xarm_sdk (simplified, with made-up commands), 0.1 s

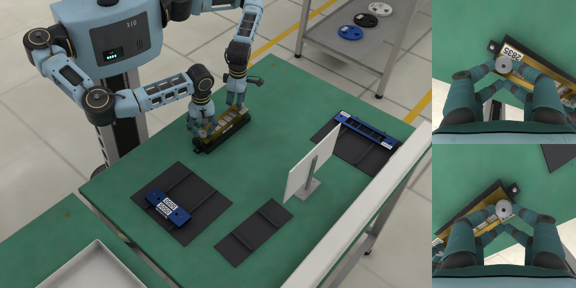R 393 123 72, -1 0 -100, -38 -93 0, 20, tips 18 -18 131, 19 18 131, -19 7 127, -19 -6 127. L 352 295 71, -1 0 -100, 67 -74 0, 20, tips 18 18 131, 19 -19 131, -19 -7 127, -19 5 127. Base. Camera 1260 -401 1108, -56 38 -74, 56 83 0
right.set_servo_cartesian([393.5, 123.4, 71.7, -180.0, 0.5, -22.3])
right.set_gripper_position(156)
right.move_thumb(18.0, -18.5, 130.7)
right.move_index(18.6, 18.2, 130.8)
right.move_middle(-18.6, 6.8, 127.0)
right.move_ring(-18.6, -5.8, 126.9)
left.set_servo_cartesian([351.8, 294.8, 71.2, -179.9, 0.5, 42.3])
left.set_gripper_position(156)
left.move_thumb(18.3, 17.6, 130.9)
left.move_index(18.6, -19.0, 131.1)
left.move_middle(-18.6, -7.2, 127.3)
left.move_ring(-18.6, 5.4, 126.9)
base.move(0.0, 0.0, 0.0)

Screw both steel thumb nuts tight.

right.set_servo_cartesian([400.4, 131.3, 72.1, -180.0, 0.0, -58.8])
right.set_gripper_position(46)
right.move_thumb(18.1, -7.2, 126.8)
right.move_index(18.6, 1.7, 124.2)
right.move_middle(-18.6, 2.1, 124.3)
right.move_ring(-18.6, -1.2, 124.6)
left.set_servo_cartesian([348.1, 306.9, 71.4, -180.2, 0.5, 5.8])
left.set_gripper_position(44)
left.move_thumb(18.5, 7.3, 127.1)
left.move_index(18.6, -2.3, 124.9)
left.move_middle(-18.6, -3.0, 125.3)
left.move_ring(-18.6, 1.3, 124.7)
base.move(0.1, 0.2, 0.0)
